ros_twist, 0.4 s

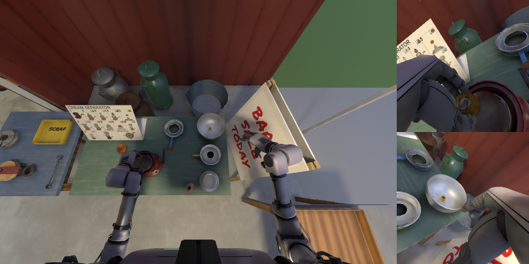R 400 -280 284, 0 0 -100, 87 50 0, 96, tips 15 -12 123, 26 105 124, 5 106 125, -16 106 122, -40 102 103. L 340 349 211, -1 1 -100, -97 -25 1, 32, tips 15 -23 124, 23 -71 125, 5 -70 125, -12 -41 57, -27 -39 52. Base. Head 0 69. Camera 216 0 987, 36 0 -93, 0 -100 0

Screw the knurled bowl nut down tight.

right_twist: {linear: {x: 0.000, y: 0.000, z: 0.000}, angular: {x: 0.00, y: 0.00, z: 0.00}}
right_gripper: {position: 0.096}
right_thumb: {thumb_x: 0.000, thumb_y: 0.000, thumb_z: 0.000}
right_index: {index_x: 0.000, index_y: 0.000, index_z: 0.000}
right_middle: {middle_x: 0.000, middle_y: 0.000, middle_z: 0.000}
right_ring: {ring_x: 0.000, ring_y: 0.000, ring_z: 0.000}
right_little: {little_x: 0.000, little_y: 0.000, little_z: 0.000}
left_twist: {linear: {x: 0.000, y: 0.000, z: -0.001}, angular: {x: -0.01, y: -0.01, z: -1.96}}
left_gripper: {position: 0.017}
left_thumb: {thumb_x: 0.000, thumb_y: 0.000, thumb_z: 0.000}
left_index: {index_x: 0.000, index_y: 0.000, index_z: 0.000}
left_middle: {middle_x: 0.000, middle_y: 0.000, middle_z: 0.000}
left_ring: {ring_x: 0.000, ring_y: -0.006, ring_z: -0.003}
left_little: {little_x: 0.000, little_y: -0.002, little_z: -0.003}
cmd_vel: {linear: {x: 0.000, y: 0.000}, angular: {z: 0.000}}
head: {pan: 0.00, tilt: 0.00}
